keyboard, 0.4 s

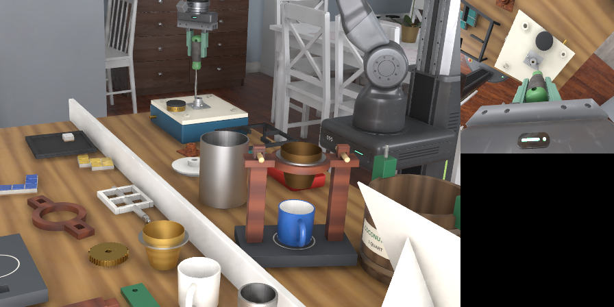R -84 390 1926, 1 100 1, -92 0 39, 33. Base. Camera 1403, 1 34 94, 100 -4 0

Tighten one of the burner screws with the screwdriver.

> a2 r1 s1 e50 x32
